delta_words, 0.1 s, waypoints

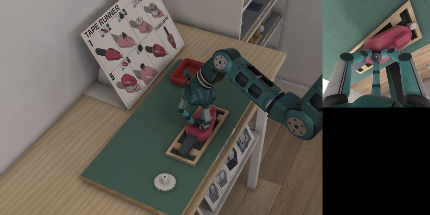R 80 1022 1033, 0 100 -1, 99 0 -13, 28, tips 0 -21 152, 20 11 152, -20 11 152. Camera 1098, -2 68 73, 100 3 0

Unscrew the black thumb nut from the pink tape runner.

R right 0 tipaway 1 cw 21 close 18t500502500i498499500m505497501
